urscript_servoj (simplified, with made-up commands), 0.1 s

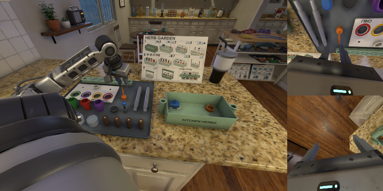R joints 152 56 -126 97 -57 105 -146, 379 -319 340, 0 0 -100, 0 100 0, 110. L joints -18 66 37 120 64 -99 36, 356 477 122, 32 14 -94, -41 91 -1, 30. Torso joints 470. Base. Head 46 40. Camera 99 61 438, 53 55 -64, 72 -69 0
right: servoj([2.6554, 0.9855, -2.1911, 1.6889, -0.9952, 1.8396, -2.5403])
right: rq_move(0)
left: servoj([-0.3188, 1.1554, 0.6387, 2.0876, 1.1232, -1.7196, 0.6330])
left: rq_move(186)
set_torso([0.470])
set_base([0.000, 0.000, 0.0000])
set_head([0.8041, 0.6977])

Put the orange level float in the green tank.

right: servoj([2.6556, 0.9858, -2.1914, 1.6894, -0.9961, 1.8394, -2.5404])
left: servoj([-0.3428, 1.1294, 0.6624, 2.0802, 1.1005, -1.7218, 0.5982])
set_base([0.000, 0.000, 0.0001])
